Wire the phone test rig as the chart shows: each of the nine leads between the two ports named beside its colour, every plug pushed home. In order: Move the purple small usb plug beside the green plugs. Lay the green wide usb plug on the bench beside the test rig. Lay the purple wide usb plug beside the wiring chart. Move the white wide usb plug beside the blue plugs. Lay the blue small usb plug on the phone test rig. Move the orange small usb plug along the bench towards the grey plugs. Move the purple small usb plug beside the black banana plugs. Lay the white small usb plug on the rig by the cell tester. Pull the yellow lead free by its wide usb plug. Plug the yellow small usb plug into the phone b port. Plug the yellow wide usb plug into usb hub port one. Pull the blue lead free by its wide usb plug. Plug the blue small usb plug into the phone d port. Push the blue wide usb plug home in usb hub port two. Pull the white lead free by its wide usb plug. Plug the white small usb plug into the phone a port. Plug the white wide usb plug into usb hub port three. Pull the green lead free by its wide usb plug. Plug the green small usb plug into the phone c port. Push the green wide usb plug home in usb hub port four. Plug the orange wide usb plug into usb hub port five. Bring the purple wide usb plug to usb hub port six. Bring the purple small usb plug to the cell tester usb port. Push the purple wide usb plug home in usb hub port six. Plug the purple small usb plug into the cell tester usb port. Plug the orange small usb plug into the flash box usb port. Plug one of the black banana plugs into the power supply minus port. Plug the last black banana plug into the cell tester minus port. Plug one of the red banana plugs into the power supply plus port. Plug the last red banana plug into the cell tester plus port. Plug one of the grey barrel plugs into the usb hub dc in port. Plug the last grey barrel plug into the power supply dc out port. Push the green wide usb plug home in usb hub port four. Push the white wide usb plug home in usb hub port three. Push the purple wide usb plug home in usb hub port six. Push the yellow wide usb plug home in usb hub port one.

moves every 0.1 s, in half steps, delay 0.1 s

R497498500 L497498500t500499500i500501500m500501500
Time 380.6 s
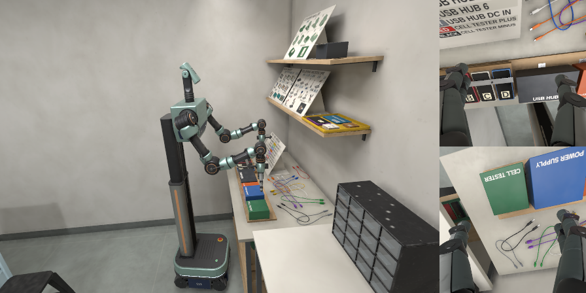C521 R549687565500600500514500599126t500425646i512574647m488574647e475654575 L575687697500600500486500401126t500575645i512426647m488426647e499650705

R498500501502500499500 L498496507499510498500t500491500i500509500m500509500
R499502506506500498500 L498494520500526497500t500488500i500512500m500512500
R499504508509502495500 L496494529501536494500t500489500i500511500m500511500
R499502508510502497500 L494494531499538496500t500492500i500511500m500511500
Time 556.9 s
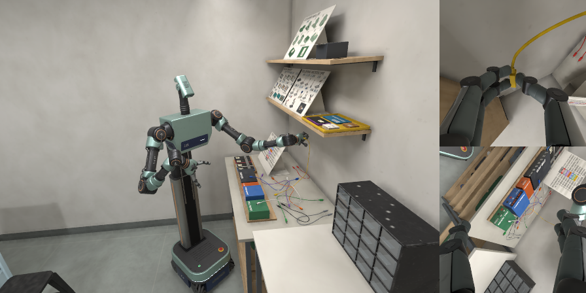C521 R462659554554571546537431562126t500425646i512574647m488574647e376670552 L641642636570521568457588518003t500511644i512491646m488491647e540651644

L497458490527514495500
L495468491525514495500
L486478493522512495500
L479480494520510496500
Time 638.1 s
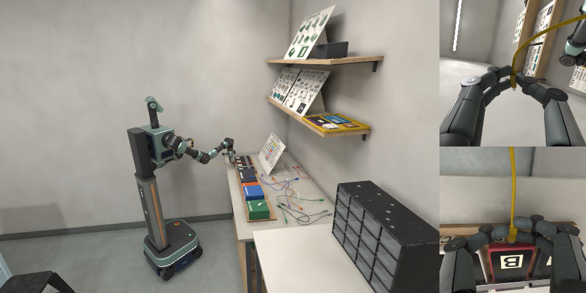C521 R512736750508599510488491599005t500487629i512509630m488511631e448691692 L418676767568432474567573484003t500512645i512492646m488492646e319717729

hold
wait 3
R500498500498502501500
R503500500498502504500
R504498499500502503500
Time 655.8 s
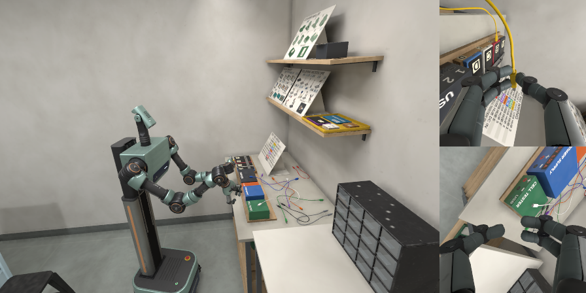C521 R508693535540586532555450567021t500481629i512519631m488519631e423689532 L510700682517520596486404523003t500512645i512491647m488492646e426709645

hold
hold
hold
hold
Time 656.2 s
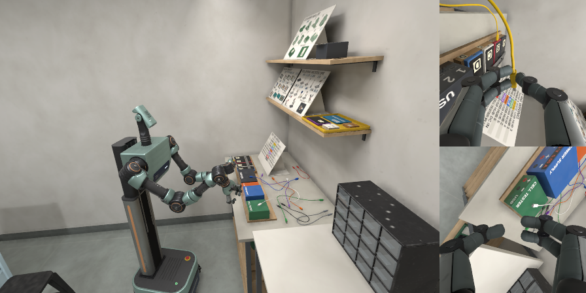C521 R509693537540586531555451567021t500481629i512519631m488519631e423689532 L511700683517521596486404523003t500512645i512491647m488492646e426709644

hold
hold
L498500501
hold
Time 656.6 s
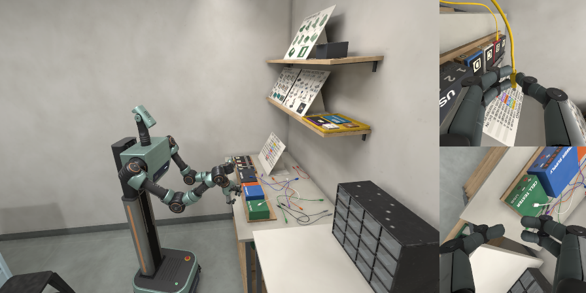C521 R509693536540586531555450567021t500481629i512519631m488519631e423689532 L511700682517521596486404523003t500512645i512491647m488492646e426709644

hold
hold
hold
hold
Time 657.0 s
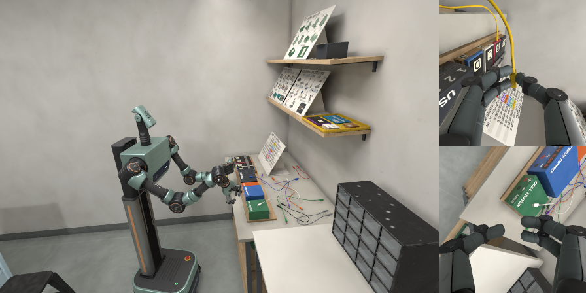C521 R509693536540586531555451567021t500481629i512519631m488519631e423689532 L511700682517520596486404523003t500512645i512491647m488492646e426709644

hold
hold
hold
L489536506506504511500
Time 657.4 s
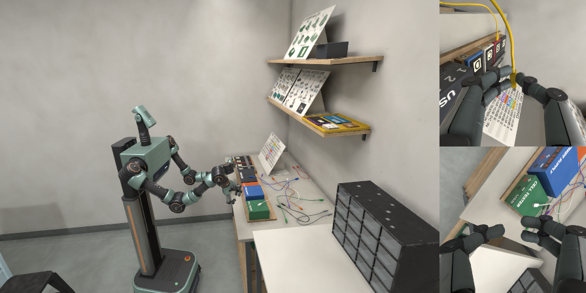C521 R509693536540586531555451567021t500481629i512519631m488519631e423689532 L511700682517521596486404523003t500512645i512491647m488492646e426709644

L481574511512506521500
L473590515513508525500
L470586514512508524500
L476580512509508521500
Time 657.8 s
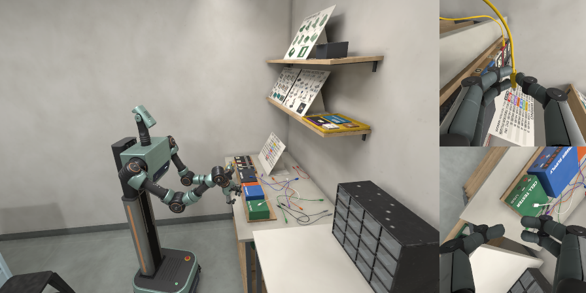C521 R509693536540586531555451567021t500481629i512519631m488519631e423689532 L507715685519516597501401516003t500512645i512491647m488492646e420712646

L486570509508506516500
L499558506
L510546502
L510524499
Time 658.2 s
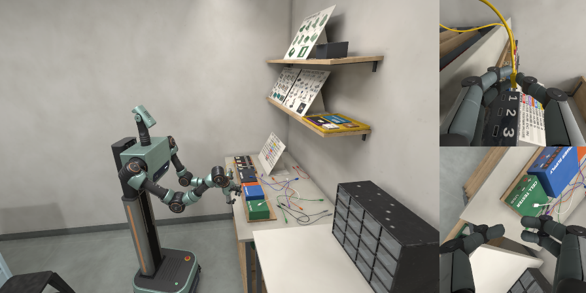C521 R509693536540586531555451567021t500481629i512519631m488519631e423689532 L506729687521512597510401511003t500512645i512491647m488492646e415714648

L502506499
hold
hold
hold
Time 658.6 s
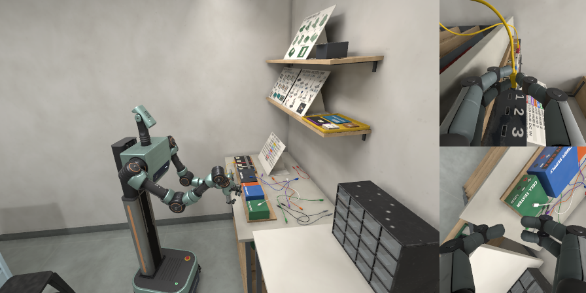C521 R509693536540586531555451567021t500481629i512519631m488519631e423689532 L506731686521513597510401511003t500512645i512491647m488492646e417713647

hold
hold
hold
hold
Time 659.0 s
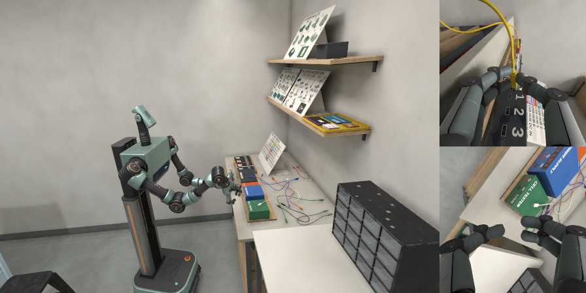C521 R509693536540586531555451567021t500481629i512519631m488519631e423689532 L506731686521513597510401511003t500512645i512491647m488492646e417713647

hold
hold
hold
hold
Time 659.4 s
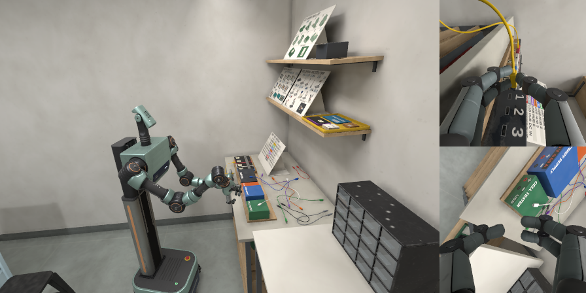C521 R509693536540586531555451567021t500481629i512519631m488519631e423689532 L506731686521513597510401511003t500512645i512491647m488492646e417713647

hold
L508500501500498503500
L517504502500494503500
L523506502500492503500
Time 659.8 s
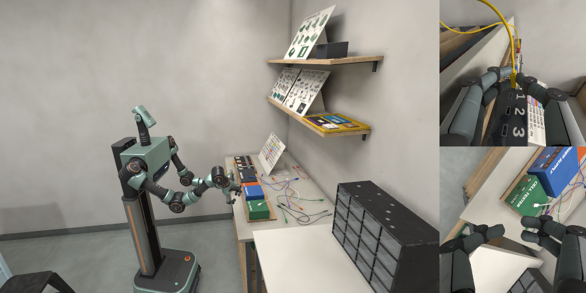C521 R509693536540586531555450567021t500481629i512519631m488519631e423689532 L508732687520513597511401511003t500512645i512491647m488492646e418713647

L521506503501492504500
L521506503501494504500
L518504503500494503500
L508502501
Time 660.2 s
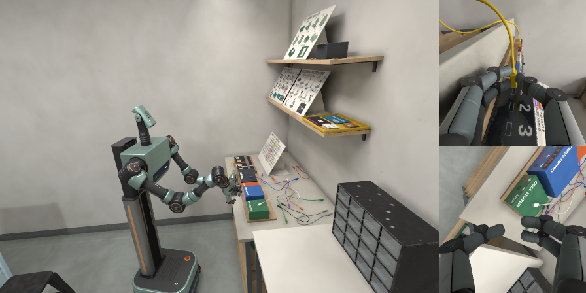C521 R509693536540586531555451567021t500481629i512519631m488519631e423689532 L512734687514513598513402511003t500512645i512491647m488492646e427709646

hold
hold
hold
hold
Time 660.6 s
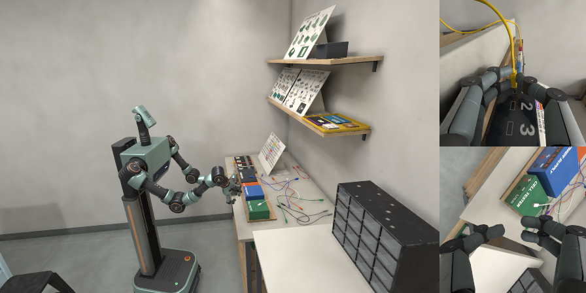C521 R509693536540586531555451567021t500481629i512519631m488519631e423689532 L513734687513513598513402512003t500512645i512491647m488492646e430707645

hold
hold
L500498500500498500500
L503496500
L507496499496498498500
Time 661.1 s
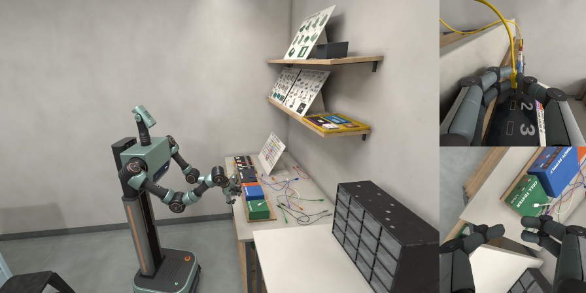C521 R509693536540586531555451567021t500481629i512519631m488519631e423689532 L513734687513514598513402512003t500512645i512491647m488492646e430707645

L508496501493500501500
L508496501498504501500
L507496502504508505500t500486494
L510496502497510505500t500484492i500513494m500513494
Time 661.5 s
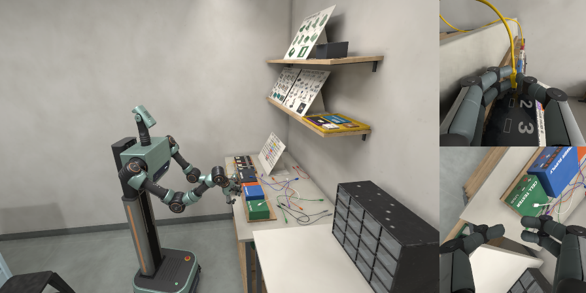C521 R509693536540586531555450567021t500481629i512519631m488519631e423689532 L515734687513516598514402514003t500512645i512491647m488492646e431706645

L513492503487510506500t500482491i500515493m500514493
L507494502491508502500m500515493
L501498502503504500500
hold
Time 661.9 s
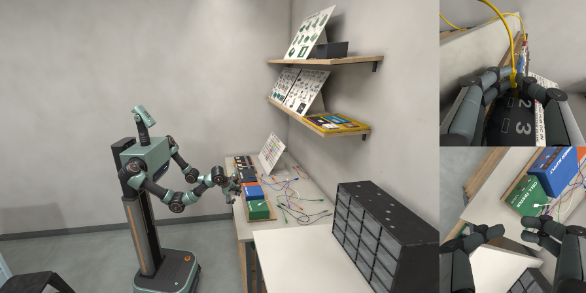C521 R508692536540586531555450567021t500481629i512519631m488519631e423689532 L516734688517521596518403518002t500511645i512491647m488492646e429708647

L502498499503502500500
hold
hold
hold
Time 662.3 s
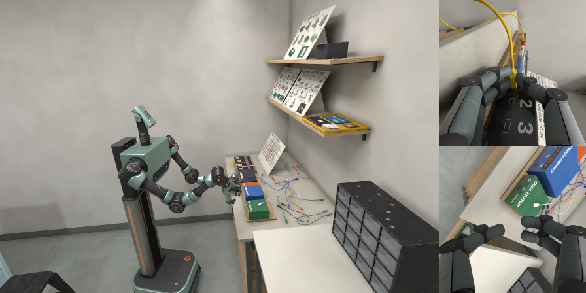C521 R509693536540586531555450567021t500481629i512519631m488519631e423689532 L515734688518518597519403515002t500511645i512491647m488492646e428708647

hold
L500496500
L497496500t500488494i500510495m500510495
L494494499495504494500t500498498i500501498m500500498
L492492499490508491500t500505501i500494500m500493500
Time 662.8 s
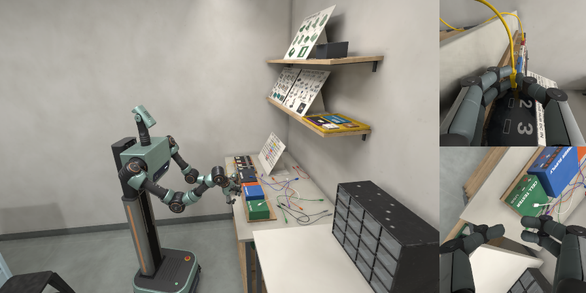C521 R509693536540586531555451567021t500481629i512519631m488519631e423689532 L515734688518518597519403515002t500511645i512491647m488492646e428708647

L489490499487512487500t500506501i500493500m500493500
L486492499487512487500t500506501i500494500m500494500
L492494499491508492500t500502500i500497500m500497500
Lm500499500
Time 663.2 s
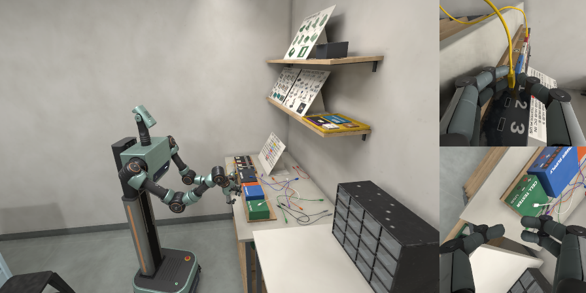C521 R509693536540586531555451567021t500481629i512519631m488519631e423689532 L514733687527525593513403522015t500517646i512485646m488484646e420712650

Lm500501500
hold
hold
L497498503t500496500i500503500m500504500
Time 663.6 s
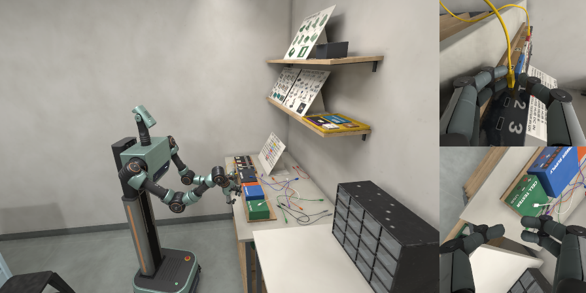C521 R509693536540586531555451567021t500481629i512519631m488519631e423689532 L514733687528526592512404524016t500517645i512484646m488484646e419712650

L495500504i500504500m500505500
Lt500496500i500504500m500499500
L498500501t500496500i500504500m500498500
Lt500496500i500504500
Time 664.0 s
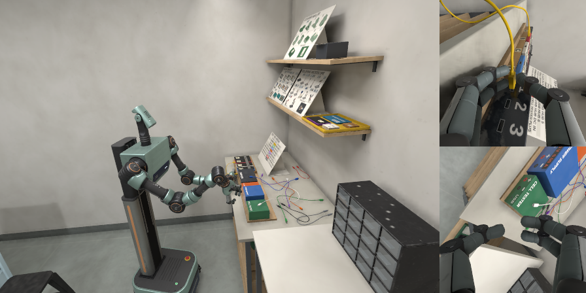C521 R509693536540586531555451567021t500481629i512519631m488519631e423689532 L514733688528526592512404524009t500513645i512487646m488486647e419713651

Lt500496500i500504500
Lt500495500i500499500
L500498500t500494497i500505498m500506498
L503498497t500487493i500512495m500512496
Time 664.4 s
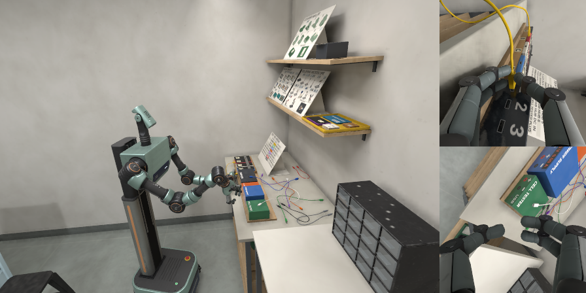C521 R509693536540586531555451567021t500481629i512519631m488519631e423689532 L514733688528526592512404524006t500510646i512489647m488484647e419712651

L507498496t500482490i500517493m500516494
L512498495507500499500
L519498497510500499500
L520496499496502498500
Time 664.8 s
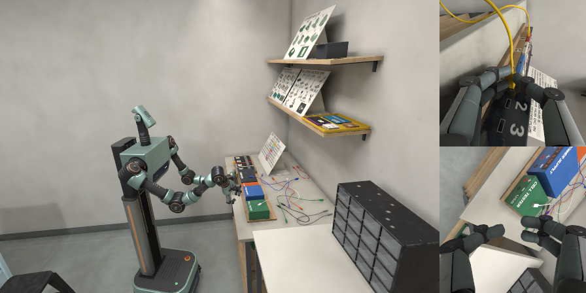C521 R508692537540586531555450567021t500481629i512519631m488519631e423689532 L514733688527525593512403522001t500507645i512490646m488488646e421712650

L518496500482502497500
L517496502489502499500t500486493i500513495m500511496
L516496500504504499500t500490495i500510496m500508497
Lt500495498i500506498m500505499
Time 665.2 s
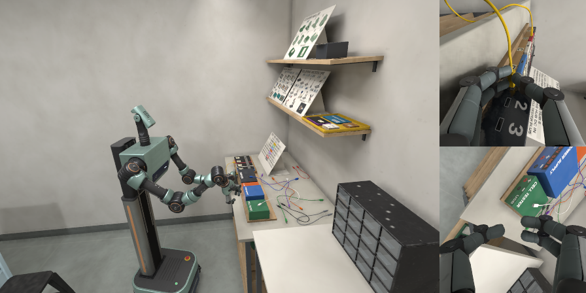C521 R508692536540586531555450567021t500481629i512519631m488519631e423689532 L515733688527529592511404527000t500507644i512490646m488488646e422711650

Lt500497499i500504499m500503500
hold
Li500506498m500503499
hold
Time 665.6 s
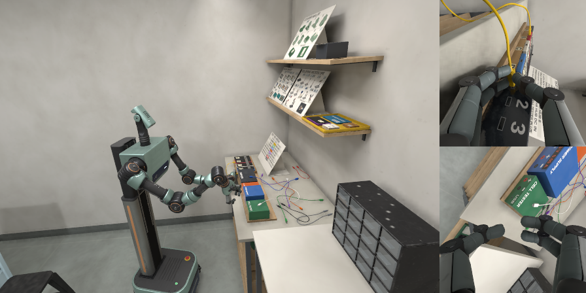C521 R508692536540586531555450567021t500481629i512519631m488519631e423689532 L515733688527527592512404524002t500507645i512489647m488487647e422711650

hold
L503494500
L494494499
L493496501
L494496499
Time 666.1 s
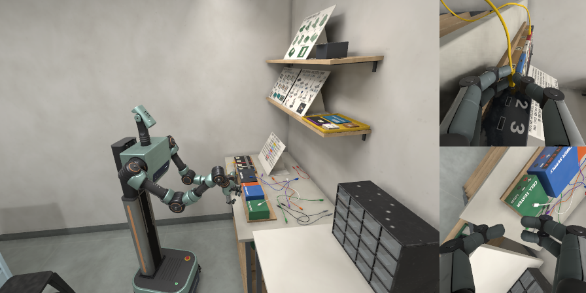C521 R509693536540586531555451567021t500481629i512519631m488519631e423689532 L515733688528527592512404524002t500508645i512490647m488487646e421712650

hold
hold
hold
hold
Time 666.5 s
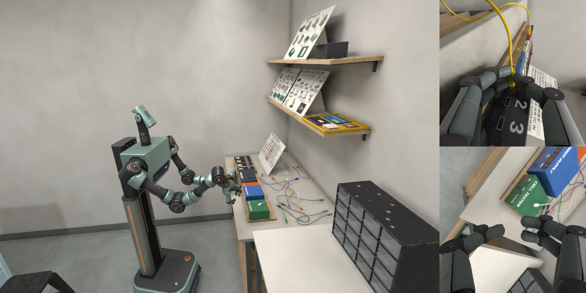C521 R509693536540586531555451567021t500481629i512519631m488519631e423689532 L515733688529527592511404524002t500508645i512490647m488487646e420712650

Lm500504499
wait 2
L496498495502502499500
L496498493503506497500
L501498494502506496500
L506496498t500496498
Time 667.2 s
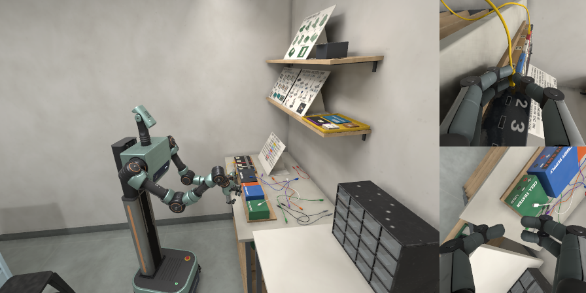C521 R509693536540586531555451567021t500481629i512519631m488519631e423689532 L514733687530525592511403523000t500507645i512492646m488488646e419713650

L510496499507500499500
L516498500510500499500t500495498i500504499m500502499
L518498500497502500500
L520496502483502498500t500495498i500506498m500503499
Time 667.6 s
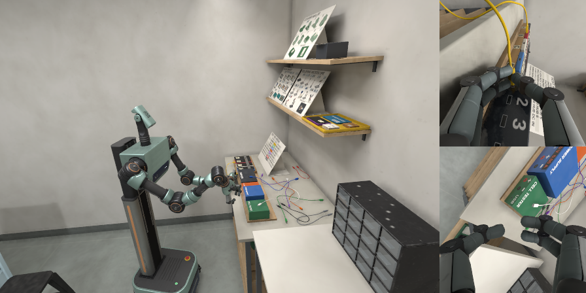C521 R508692536540586531555450567021t500481629i512519631m488519631e423689532 L515733687531522593511402519000t500506644i512491646m488490646e420712649

L520494502487502497500t500495498
L518494500502504499500t500497499i500505498m500501500
L518496500506504498500
hold
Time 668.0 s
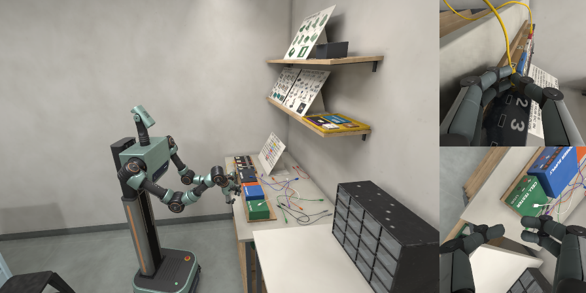C521 R508692536540586531555450567021t500481629i512519631m488519631e423689532 L515733687530527592511404525000t500505644i512491647m488490645e420712650

L518494500502504496500
hold
hold
L513494500
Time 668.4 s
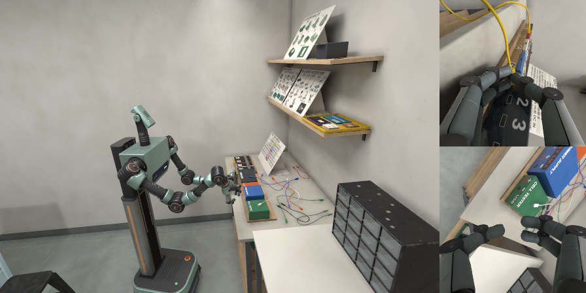C521 R508692536540586531555450567021t500481629i512519631m488519631e423689532 L515733687530525592511403523000t500506644i512490647m488490645e421712649

L506494501t500496498i500507497m500502499
L500494500
L497494500t500498499i500505498m500501500
L497494500
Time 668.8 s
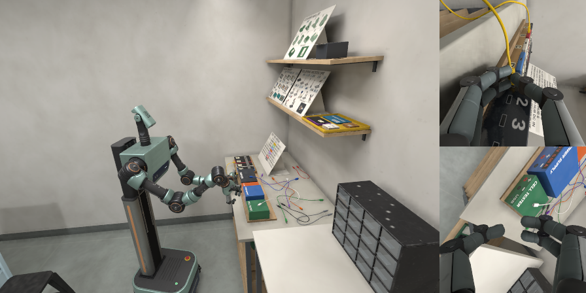C521 R509693536540586531555451567021t500481629i512519631m488519631e423689532 L515733687531525592511403523000t500505644i512491647m488491645e419713650

hold
hold
Li500504499
Li500503499
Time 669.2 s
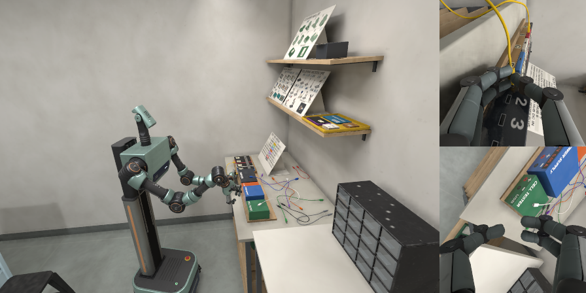C521 R509693536540586531555451567021t500481629i512519631m488519631e423689532 L515733687532525591510403523000t500505644i512491646m488490646e418713650

Lt500499500i500501500
Lt500501500i500499500m500499500
Lt500503500i500497500m500498500
Lt500504500i500496500m500496500
Lt500505500i500495500m500495500
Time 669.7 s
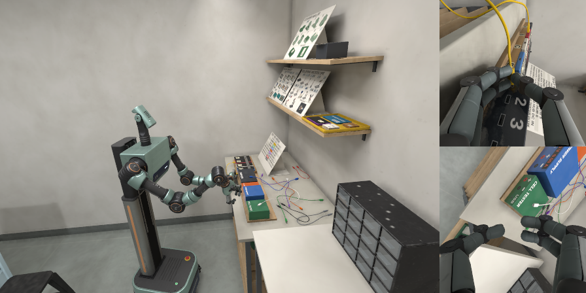C521 R509693536540586531555451567021t500481629i512519631m488519631e423689532 L515733687532525591510403523000t500506644i512491646m488490646e418713650

Lt500507501i500494501
Lt500507501i500494501m500498501
Li500495500
L497496500i500498500
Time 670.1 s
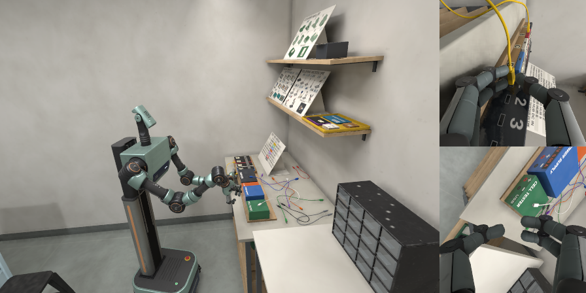C521 R509693536540586531555451567021t500481629i512519631m488519631e423689532 L515733687532525591510403523011t500514645i512485647m488485646e418713650

Li500501500
hold
hold
L495498507500496503500
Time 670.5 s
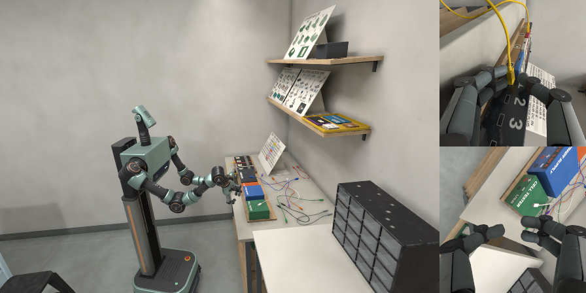C521 R509693536540586531555451567021t500481629i512519631m488519631e423689532 L515732687532525591510403523014t500516645i512484647m488485647e418713650

L492498515498492504500
L495498512
hold
L498498501
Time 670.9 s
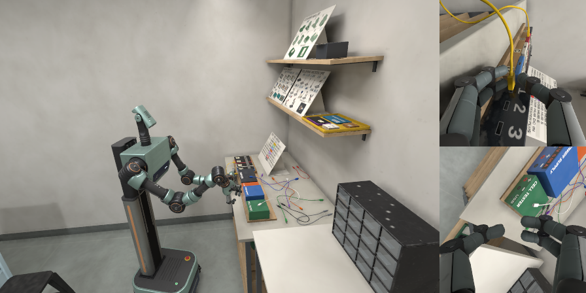C521 R509693536540586531555451567021t500481629i512519631m488519631e423689532 L514733689528526592511404524014t500516645i512485647m488485647e419713651

hold
hold
hold
hold
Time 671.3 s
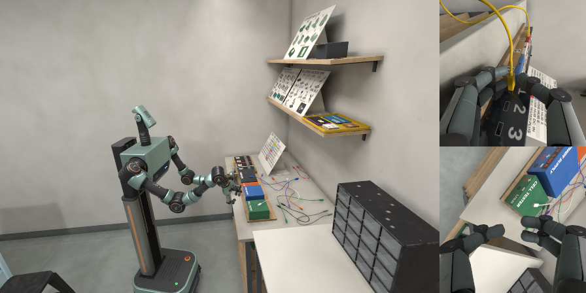C521 R509693536540586531555451567021t500481629i512519631m488519631e423689532 L514733689528526592511404524014t500516645i512485647m488485647e419713651

hold
hold
L499496498
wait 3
L497500500t500496501i500505500
hold
Lt500495500i500506500
Lt500494500i500506500
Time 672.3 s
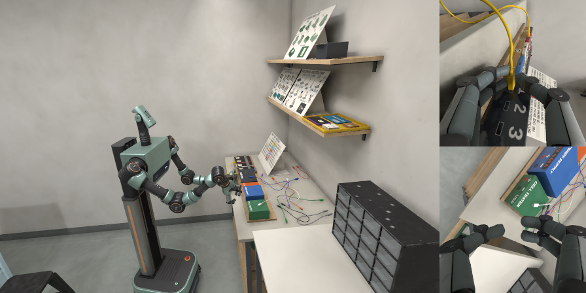C521 R509693536540586531555451567021t500481629i512519631m488519631e423689532 L514733689528526592511403524010t500513646i512488647m488484647e419713651

Lt500494500i500503500
Lt500499500m500501500
Lt500492496i500509497m500508498
Lt500485492i500515494m500513496
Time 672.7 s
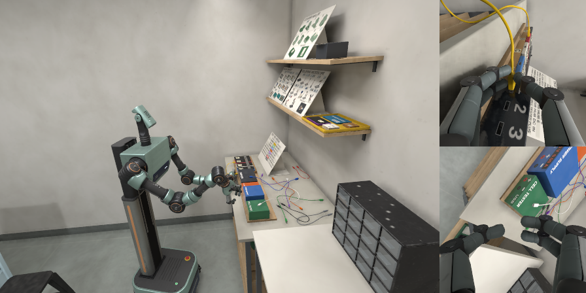C521 R509693536540586531555451567021t500481629i512519631m488519631e423689532 L514733689528526592511403524005t500510646i512489648m488485647e419713651

Lt500480489i500518492m500516494
Li500517492
hold
hold
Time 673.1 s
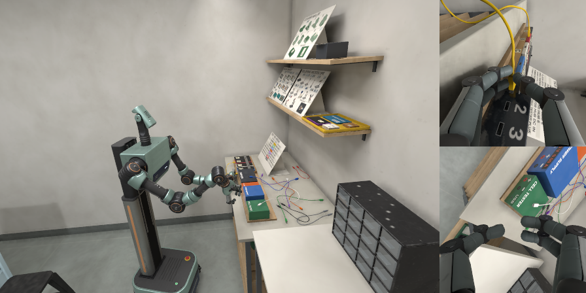C521 R509693536540586531555451567021t500481629i512519631m488519631e423689532 L514733689528526592511404524001t500508645i512492647m488488646e419713651

L500498497
L501498494
L498496491
L499498490
hold
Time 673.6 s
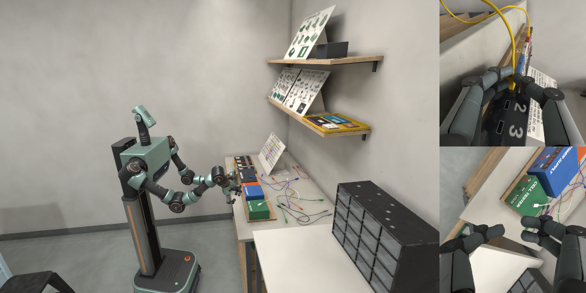C521 R509693537540586531555451567021t500481629i512519631m488519631e423689532 L514733688528526592511403524001t500508645i512492647m488488647e419712651

hold
hold
hold
L501498494500496500500
L502498496500490500500
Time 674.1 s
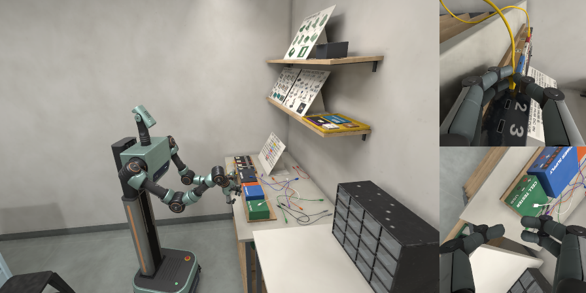C521 R509693537540586531555451567021t500481629i512519631m488519631e423689532 L514733688528526593511403524001t500508645i512492647m488488647e420712650

L502496496500486500500
L502496496500486500500
hold
hold
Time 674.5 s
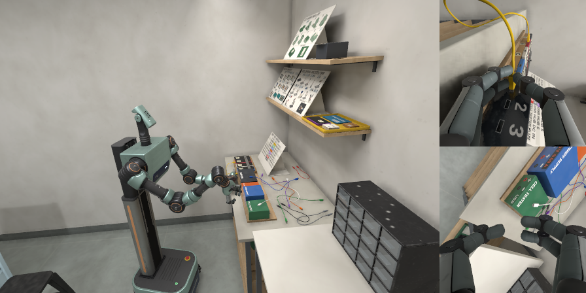C521 R509693536540586531555451567021t500481629i512519631m488519631e423689532 L514733688519526595509403525001t500508645i512492647m488488647e425710648

hold
Lt500483491i500514493m500513494
Lt500493496i500505497m500506497
Lt500504499i500496499m500499499
Lt500508500i500493500m500497500
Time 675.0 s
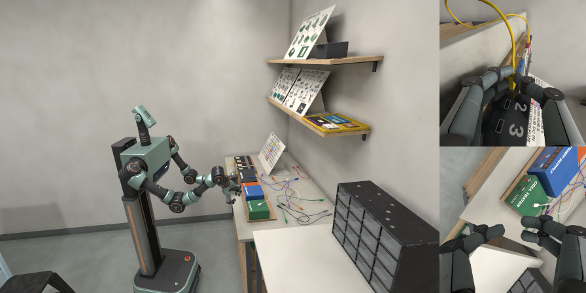C521 R509693536540586531555451567021t500481629i512519631m488519631e423689532 L514733688518526595509404525002t500509645i512492647m488488647e425710648

Lt500508500i500493500m500497500
hold
L497496500t500502500i500498500
hold
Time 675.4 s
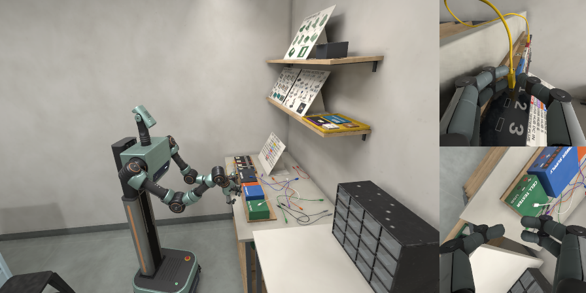C521 R509693536540586531555451567021t500481629i512519631m488519631e423689532 L514733687519526595509403525015t500517645i512485646m488485646e425710648

Lt500499500
hold
hold
hold
L496498501500512500500
